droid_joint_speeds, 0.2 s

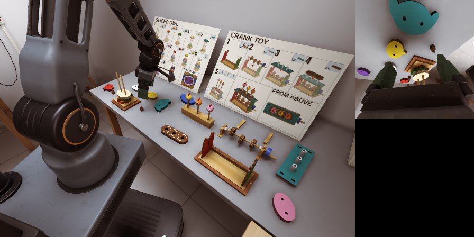R joints 5 26 117 20 42 60, 450 10 827, -4 23 -97, -99 -17 0, 94. Torso joints 426. Base. Camera -122 -317 1227, 71 23 -67, 29 -96 -2

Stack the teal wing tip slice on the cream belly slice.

[0.11, 0.00, 0.13, -0.50, -0.39, 1.05, 0.00, 0.000, 0.000, 0.000, 0.00]
